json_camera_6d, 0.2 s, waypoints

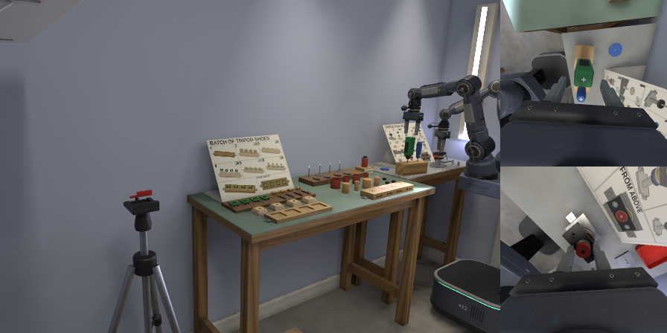R 1254 -120 2468, -2 97 23, -2 -23 97, 36. L 953 -202 2218, -3 97 22, -40 -22 89, 66. Base. Camera 548, 2 -97 -23
{"right": {"position": [1.254, -0.120, 2.468], "rotation": [-1.000, -0.014, -0.024, -0.020, -0.229, 0.973], "gripper": 0.036}, "left": {"position": [0.953, -0.202, 2.218], "rotation": [-0.915, 0.065, -0.398, -0.402, -0.217, 0.889], "gripper": 0.066}, "base": [0.000, 0.000, 0.000]}

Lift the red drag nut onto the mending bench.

{"right": {"position": [1.254, -0.119, 2.468], "rotation": [-0.663, -0.183, 0.726, 0.748, -0.138, 0.649], "gripper": 0.036}, "left": {"position": [0.953, -0.202, 2.219], "rotation": [-0.912, 0.067, -0.405, -0.410, -0.219, 0.885], "gripper": 0.066}, "base": [0.000, -0.001, 0.000]}
